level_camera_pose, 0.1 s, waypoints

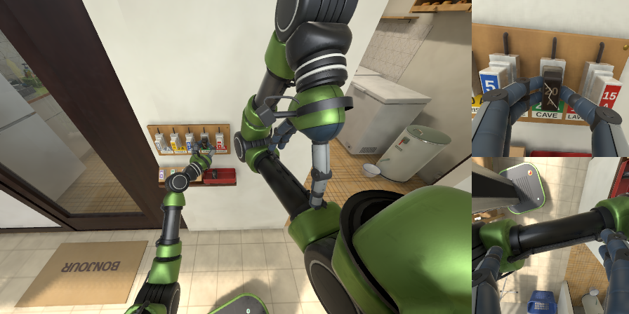R 111 218 212, -2 100 1, -23 -1 97, 126, tips 0 -75 146, 12 74 147, -12 74 147. L -147 449 584, -2 -1 100, 100 0 2, 17, tips 0 18 145, 12 -16 146, -12 -16 147. Base. Camera 1530, 0 67 74, 100 0 0
R528554303498600501477499597126t500500500i500500500m500500500 L463612396498499600600500502017t500500500i500500500m500500500 B500500500

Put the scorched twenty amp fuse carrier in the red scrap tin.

L463612395498499600600500502002t500473486i500521490m500522490
